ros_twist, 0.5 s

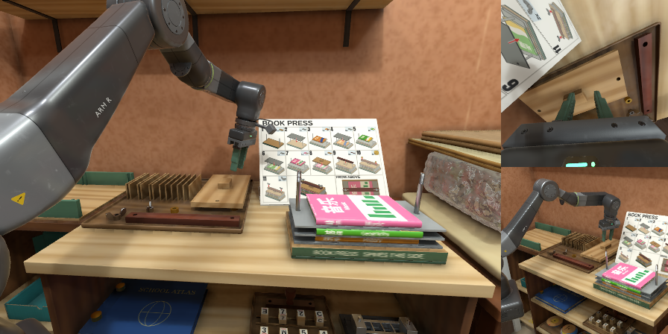R 724 125 923, -8 20 -98, -99 -14 5, 36. Base. Camera 73 -326 1118, 83 51 -24, 52 -85 0

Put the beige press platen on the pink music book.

twist: {linear: {x: 0.033, y: 0.123, z: -0.020}, angular: {x: -0.34, y: -0.20, z: 0.62}}
gripper: {position: 0.036}
cmd_vel: {linear: {x: 0.000, y: 0.000}, angular: {z: 0.000}}
